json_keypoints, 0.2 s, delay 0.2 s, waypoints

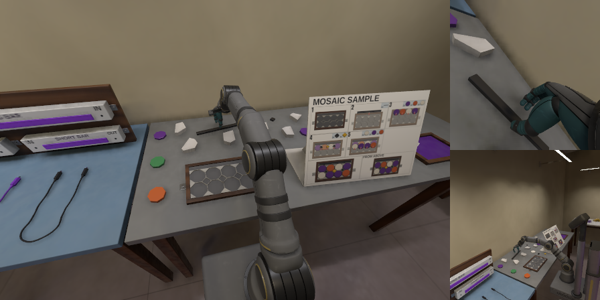R 672 33 891, 0 1 -100, 99 16 0, 32, tips 12 17 104, 18 61 105, 4 62 105. Base. Head -12 44. Camera 20 142 1344, 70 -15 -69, -21 -98 0
{"arm": {"points": [671.8, 32.6, 1010.9, 646.4, 29.1, 890.9, 697.3, 37.3, 890.9], "thumb": [12.4, 17.3, 104.4], "index": [17.6, 61.3, 105.2], "middle": [3.7, 61.5, 105.2]}, "base": [0.0, 0.0, 0.000], "head": [-0.211, 0.766]}

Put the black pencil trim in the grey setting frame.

{"arm": {"points": [673.9, 31.8, 990.5, 649.1, 28.1, 870.5, 699.0, 35.9, 870.6], "thumb": [12.5, 19.3, 104.5], "index": [17.6, 60.4, 105.2], "middle": [3.7, 60.1, 105.2]}, "base": [0.5, -0.5, 0.001]}
